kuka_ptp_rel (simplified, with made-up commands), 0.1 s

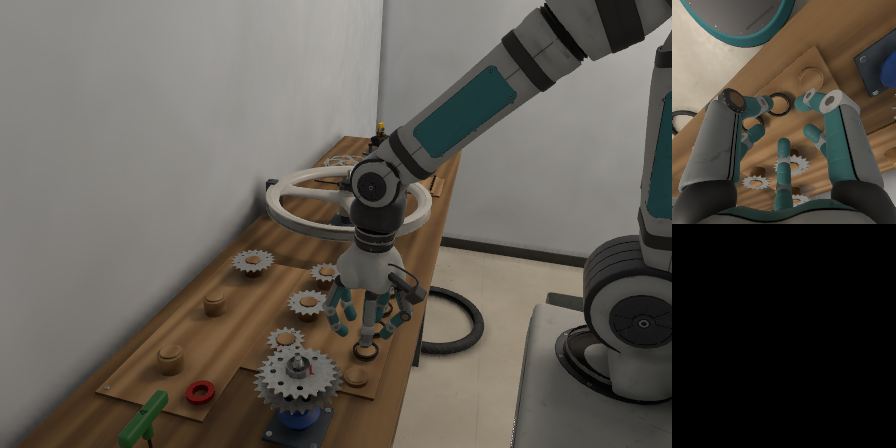R joints 0 -2 138 1 41 -5, 406 -1 65, 5 0 -100, 100 7 5, 52, tips 0 -34 147, 32 -10 147, 20 28 147, -20 28 147, -32 -10 147. Torso joints 565. Camera 200 604 553, 35 -83 -44, -91 -40 2

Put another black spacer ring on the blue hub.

PTP_REL {A1 0.50, A2 1.25, A3 -0.05, A4 0.31, A5 -0.67, A6 -0.07}
GRIP(52.0)
